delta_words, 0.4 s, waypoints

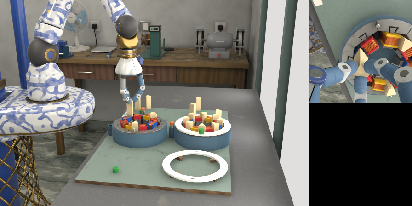R -90 391 1250, 1 100 1, 58 0 -81, 10, tips 0 -13 146, 12 7 146, -11 7 146. Base. Camera 528, 0 31 95, 100 1 0

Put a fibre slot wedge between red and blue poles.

R down 11 tipaway 0 close 10t500511495i487492493m513493493 B500500500
